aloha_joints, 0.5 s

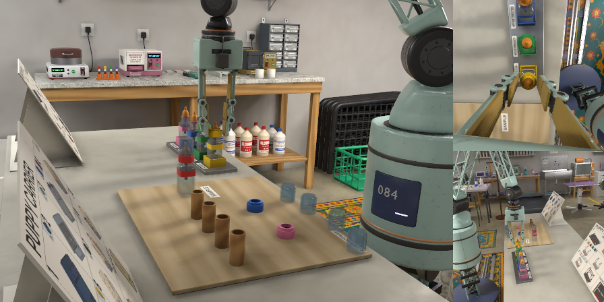R joints 54 28 133 0 18 63, 349 -442 123, 0 -1 -100, -89 46 -1, 45. Torso joints 154. Base. Camera 1223 564 418, -65 -71 -26, -74 67 3
[0.945, 0.497, 2.319, -0.004, 0.319, 1.103, 0.26, 0.154, 0.000, 0.000, 0.000]

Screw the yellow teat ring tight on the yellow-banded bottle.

[0.946, 0.497, 2.315, 0.005, 0.327, 0.280, 0.26, 0.154, 0.000, 0.000, 0.000]
